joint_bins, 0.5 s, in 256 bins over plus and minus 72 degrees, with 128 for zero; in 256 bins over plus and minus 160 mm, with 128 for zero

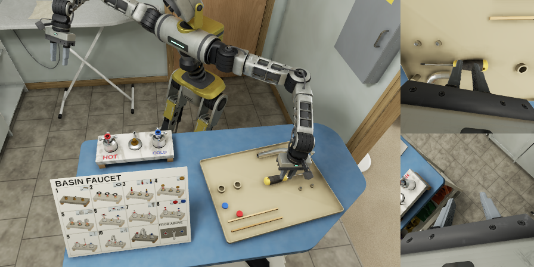R joints 139 64 -124 102 -78 70 20, 498 -318 297, 46 12 -88, 24 -97 0, 52. L joints 90 108 -97 80 -89 83 13, 219 667 92, 1 0 -100, 67 -74 1, 21. Torso joints 432. Base. Camera 922 748 1040, -52 -38 -76, -63 77 5

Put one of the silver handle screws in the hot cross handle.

128 128 128 128 128 128 128 120 134 121 114 92 135 123 106 43 129 128 128 128
